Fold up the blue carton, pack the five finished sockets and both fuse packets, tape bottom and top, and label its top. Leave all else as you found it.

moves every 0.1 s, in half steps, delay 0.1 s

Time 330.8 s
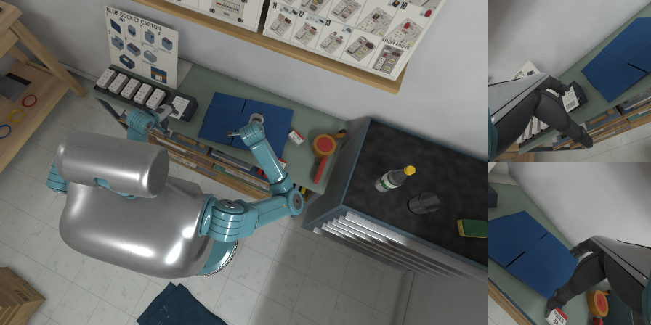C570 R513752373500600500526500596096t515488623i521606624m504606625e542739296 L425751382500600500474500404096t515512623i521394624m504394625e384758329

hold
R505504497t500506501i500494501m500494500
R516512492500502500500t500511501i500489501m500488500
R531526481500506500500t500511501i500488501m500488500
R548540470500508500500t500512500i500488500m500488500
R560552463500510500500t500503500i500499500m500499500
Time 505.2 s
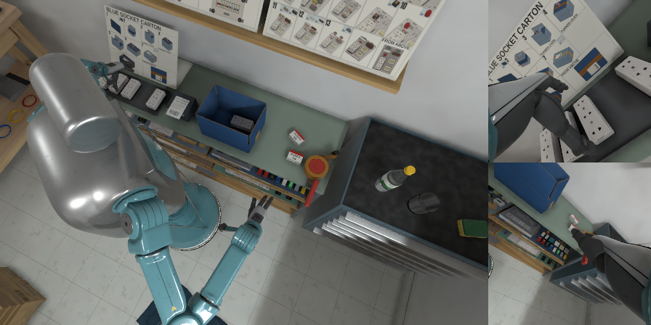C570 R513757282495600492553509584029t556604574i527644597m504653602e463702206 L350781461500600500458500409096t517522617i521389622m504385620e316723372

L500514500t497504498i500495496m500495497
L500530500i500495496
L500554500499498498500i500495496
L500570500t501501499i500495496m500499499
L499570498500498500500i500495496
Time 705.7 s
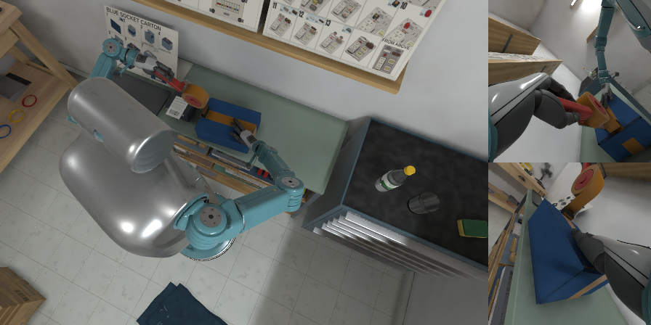C570 R501794382480593530450464578031t555604575i527645595m505655599e539712298 L423729422561578486426562526016t513469624i520439626m504437625e346728379

R501516497i499493507m500492510 L473510510489500467500
Rm500491510 L468512513489500467500t506473490m500513494
Rm500492509 L453520518487500468500
Ri499493507 L433528527489500472500t509474491
R500518496 L428528527492500477500
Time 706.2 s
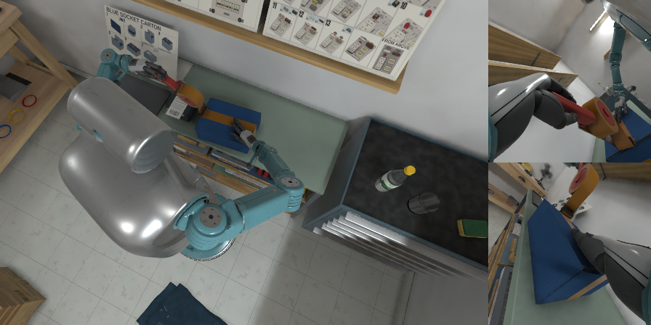C570 R501794382480593531449463578030t555604575i527644596m505655601e539712298 L415732425581556480447583518016t509468623i520439626m503435627e352734374

Ri499493508 L441522520493500483500
Rm499492508 L464512513496500488500
Lt510474490
Rm500491509 L497500504
Rm500490510
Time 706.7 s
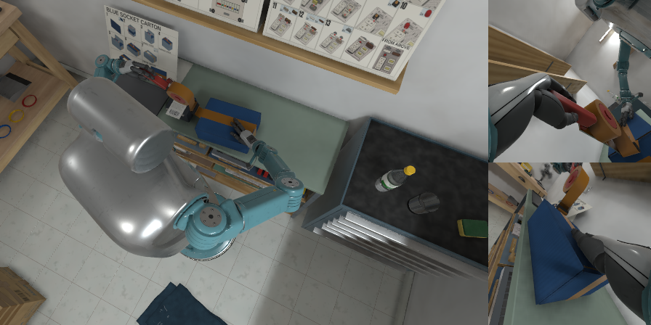C570 R501794382480593531449463578030t555604575i527644596m504655600e539712298 L403736429587544478458590514016t510468623i520439626m503436627e353734377

hold
Rm500490510
Rm500490511 L501498502498500496500
Ri499492508 L501500502
Rm500489511
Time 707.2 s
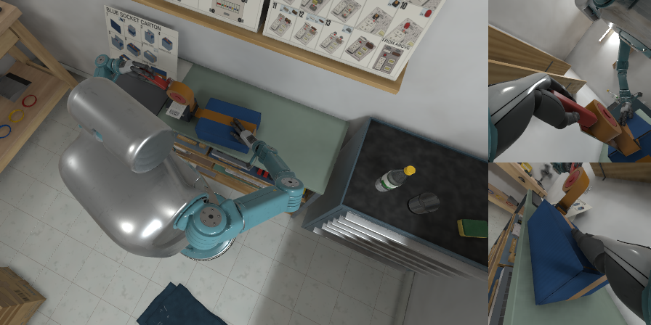C570 R501794383480593531449463578030t555604575i527644597m504654601e539712298 L403736429587544478458590514016t513469623i521439626m503437626e353734377

L503500501
hold
L501500502
Ri499493507
L504502503498500496500
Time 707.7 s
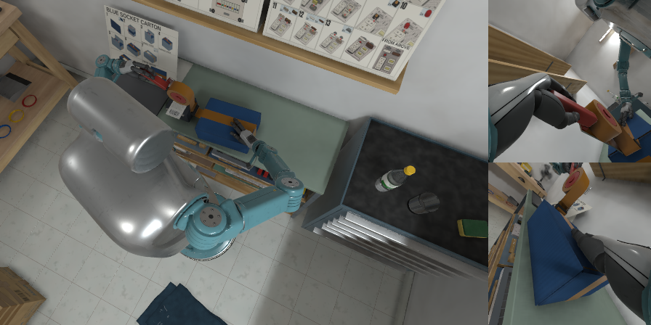C570 R501794383480593532449463578029t555604575i527643597m504653602e539712298 L403737429587544478458590514016t513469623i521439626m502437626e353734377

L516514500
Ri500494507 L529526498
L531528495t507474491e511510494
L527518490e505508493
Ri499493507 L522498490e503508489
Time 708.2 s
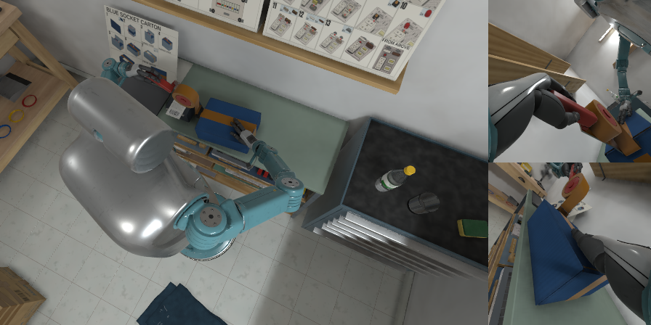C570 R501794383480593532449463578030t555604575i527644597m504654601e539712298 L408741428587544478458590514016t514469624i521439626m503437626e355736377

Ri499492507 L519484492e504508491
L516482496
Ri500494506m501489511 L514486497t508472490
Ri500493507 L510492497
hold
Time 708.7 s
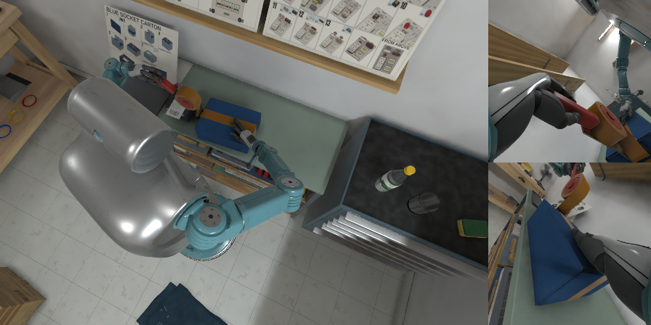C570 R501794383480593531449463578029t555604575i527643597m504654601e539712298 L412739427587545478457589514017t514470624i521440626m503438626e355737375

Ri499493507
hold
hold
L495502503
Rm500489512 L487506505
L480512509
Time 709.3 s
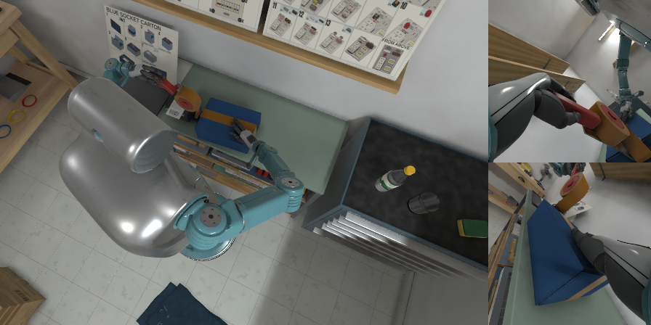C570 R501794383480593531449463578029t555604575i527643597m505654601e539712298 L412739426587544478458590514017t515470624i521439626m503438626e356737375

Rm500488512 L475514509500498496500
Ri499493508 L478512505503494496500t504472490
Rm500487512 L484506500504490495500
Ri499494507m500489511 L489504497504488495500
L492502493504486495500
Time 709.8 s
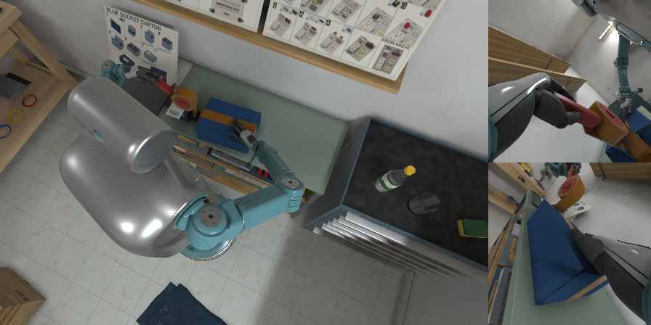C570 R501794383480593532449462578029t555604575i527643598m504653602e539712298 L407742428588543482459590515016t516470624i520439626m503439626e355736374

Ri499494506 L497500495504488495500
Rm500489511 L506496494501494493500
Ri499495505 L515494494497498490500
Ri499494506 L520492494496500488500
L520492494497500490500
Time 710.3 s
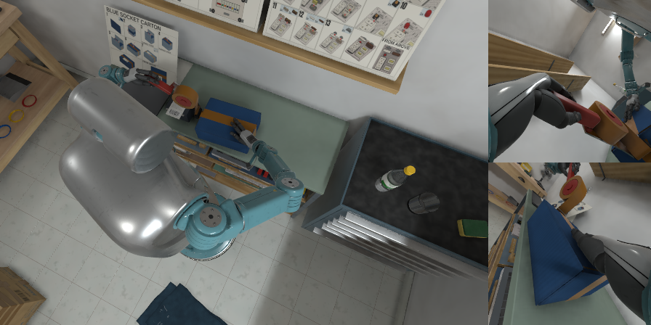C570 R501794383480593532449463578030t555604575i527643597m504654602e539712298 L407742426591541490461591513016t516470624i520439626m503439626e355739369

L516492496497500490500
Rm501489510 L512494498
Ri500494506
Rm501488511 Lm502513493
hold
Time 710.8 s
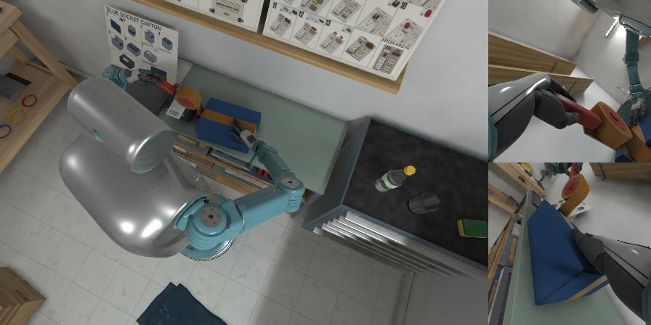C570 R501794383480593532449463578029t555604575i527643597m504654601e539712298 L410740425592537490464593512017t513470624i521439626m502437626e357740367

hold
Rm500488512 L500508500
L500518500
L503522501
Ri499495506 L503520501
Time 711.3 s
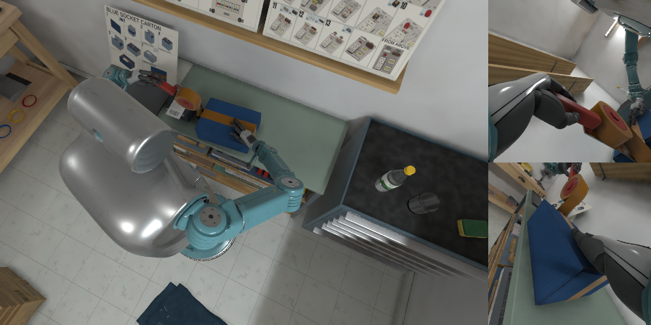C570 R501794383480593531449463578030t555604575i527643597m504654601e539712298 L410742425592537490464593512017t513470624i521439626m504437626e358740368

hold
hold
hold
L499496503499500498500
Ri499495505m500487513 L493492504500500500500
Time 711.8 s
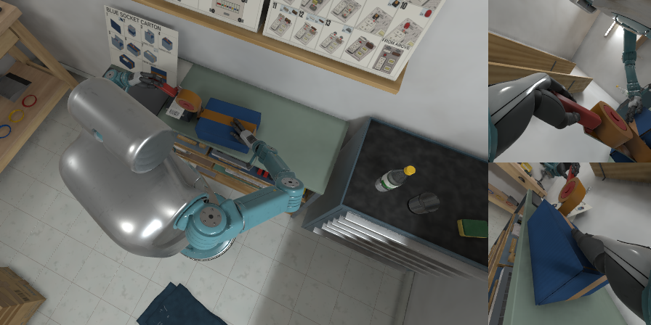C570 R501794383480593531449463578030t555604575i527644597m504654601e539712298 L410745425592537490464593512017t513470624i521439626m504437626e358741368

L487486505502500504500
R500516496 L483482507504500507500
R502506495i499494506 L483482507502500508500
R503492494i500495506 L489488506500500504500
R503470496491502496500 L495494503
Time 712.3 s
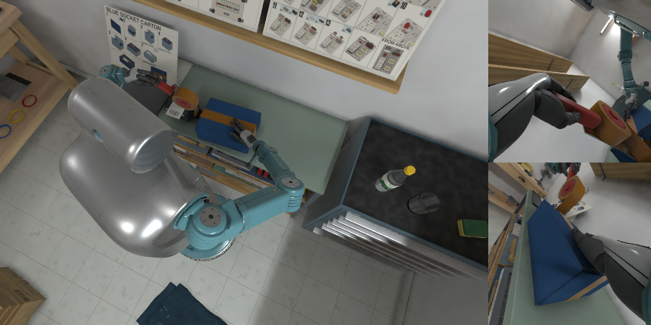C570 R501793383480593531449463578029t555604575i526642598m504653603e539712298 L407742426590543491458590514017t514470624i521439626m504437626e355739369

R501448497491504500500i500498502 L498496501t507473490m501514492
R488434507490508507500i500502497m500494505 L500496500501500497500
R473434517490512515500i500504495m500505496
R458440527489516522500i500504495m500508492
R452446533486518525500m500508492
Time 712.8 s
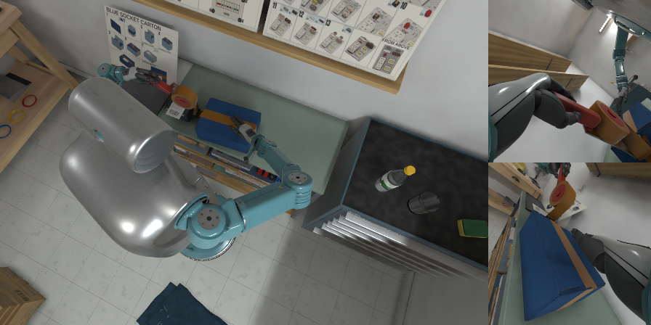C570 R499781384478594526455466583023t555604575i526641599m504643613e544701299 L407741427589545491457589515016t516470624i521439626m504439625e354738369

R448450535487520527500m500507493
R448450535488520529500m500505495
R447452533488520529500
R448452535487520527500 Lt503473491m500512494
R448452535487520527500
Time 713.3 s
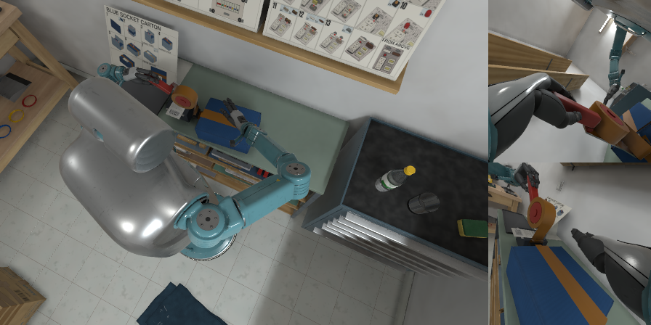C570 R485767392459589521479468593029t555604574i526643597m504653602e542698306 L406741427589545491457589515016t517470624i521439626m504439625e354738369

R448452535487520527500
R447452533488522529500e482510521
R447452533488522529500e479514520
R447452533488520529500e476520519
R447452533487520527500
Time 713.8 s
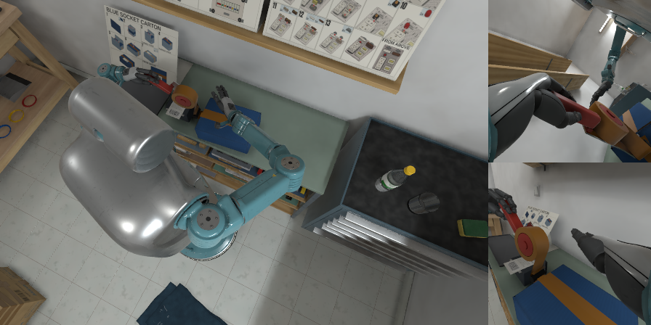C570 R471754401442579521504478597029t555604575i526643597m504654602e537699312 L407741427589545491457589515017t516471624i520439626m502439625e354738369

R447452533487522527500 Lt503472490m502511494
R447452533487520527500
R449456532489520526500
R454460529490518524500
R466468521492514518500
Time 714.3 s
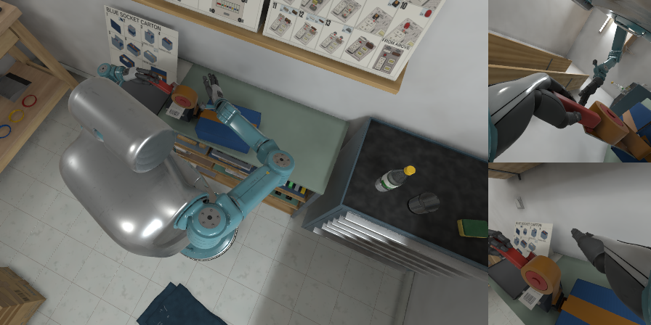C570 R456741410428565524525493596029t555604575i526643597m504654602e529705317 L406741427589545491457589515017t516470624i520439626m504439625e354738369

R478478514495510512500
R489490506 Lt502473490
R496498502501502502500
R500500500501500502500
R500500500
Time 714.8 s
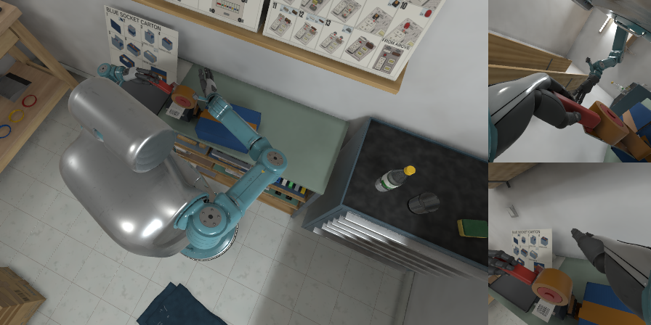C570 R451736413424559527533500594029t555604575i526643597m504654602e524708320 L406741427589545491457589515017t515470624i520439626m504439625e354738369

hold
hold
L499498498499500498500
L498498496
hold
hold
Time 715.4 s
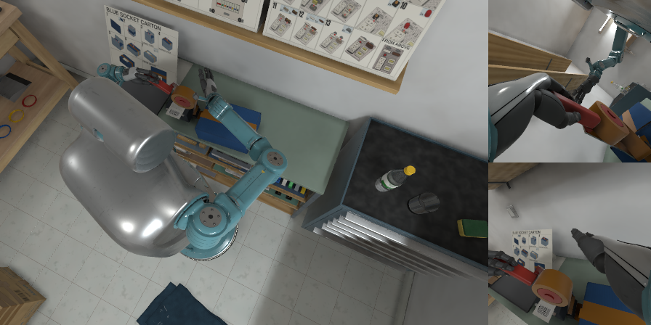C570 R451736414424559527533500594029t555604575i526643597m504654602e524708320 L406741427589545491456589515017t515470624i520439626m504438625e354738369

hold
Rt504498501i500499502m500499500
Rt519481511i499491510m500493506
Rt522453529i497479519m500483514
Rt500425543i496470522m500472518
Rt457410539i496472517m500463516
Rt445428522m500473510
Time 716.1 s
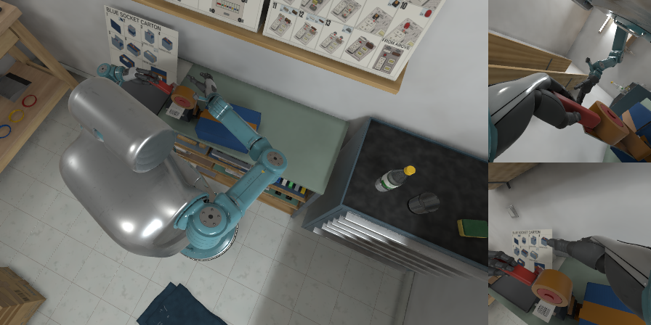C570 R451736414424559527533500594062t572547611i523618618m504630619e524708320 L406741427589545491456589515017t515470624i520439626m504438625e354738369

Rt457462506i499492504m500483504
Rt480480497
hold
Rt494499499
R496504502t495507501i500495502m500495500
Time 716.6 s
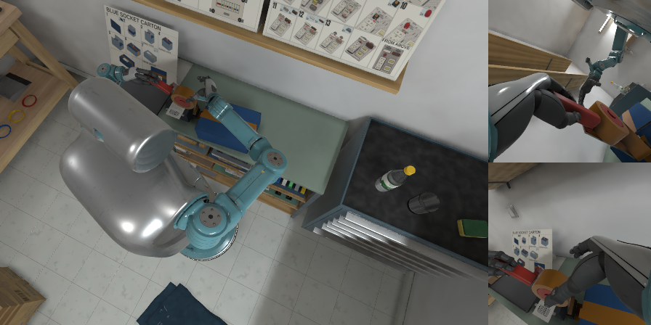C570 R451736414424559527533500594096t520489623i521606624m505607625e524708320 L406741427589545491456589515017t515470624i520439626m504438625e354738369

R490510503500498500500
R480522509499496503500i500496501m500495500
R469534514498496505500i500496500m500495500
R460542519498494508500i500496500m500495500
R457544521498494508500t500503500i500499500m500499500e459504524
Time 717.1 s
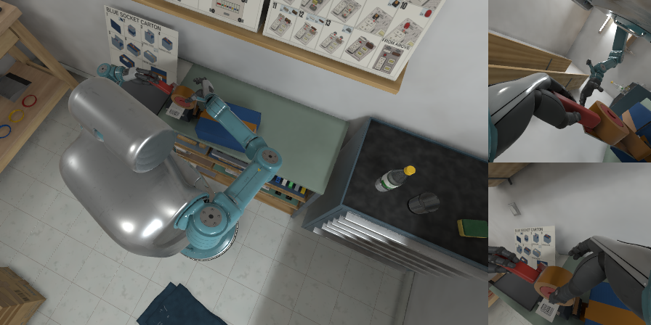C570 R446742416421557524530502595088t515496625i521599626m505599625e521710322 L406741427589545491456589515017t515470624i520439626m504438625e354738369

R458542518498496505500t500511501i500495501m500498500e456504524
R460538515499498503500t500502500i500498500
R463532511t500505501i500494501m500496500
R466526509t500494499i500502499m499500500
R474518507500500500500
